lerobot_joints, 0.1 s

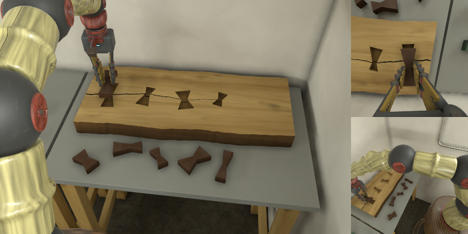R joints -4 29 48 44 0 59 3, 748 50 937, 0 0 -100, -2 100 0, 24. Torso joints 263. Base. Camera -141 -229 1692, 69 4 -73, 4 -100 -2
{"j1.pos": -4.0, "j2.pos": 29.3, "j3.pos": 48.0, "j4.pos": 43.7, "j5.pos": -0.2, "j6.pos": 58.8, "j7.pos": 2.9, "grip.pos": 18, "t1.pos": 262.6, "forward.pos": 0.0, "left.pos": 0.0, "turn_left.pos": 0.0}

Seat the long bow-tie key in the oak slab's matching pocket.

{"j1.pos": -3.9, "j2.pos": 28.2, "j3.pos": 49.4, "j4.pos": 45.1, "j5.pos": -0.2, "j6.pos": 57.1, "j7.pos": 2.8, "grip.pos": 1, "t1.pos": 262.6, "forward.pos": 0.1, "left.pos": 0.0, "turn_left.pos": 0.0}
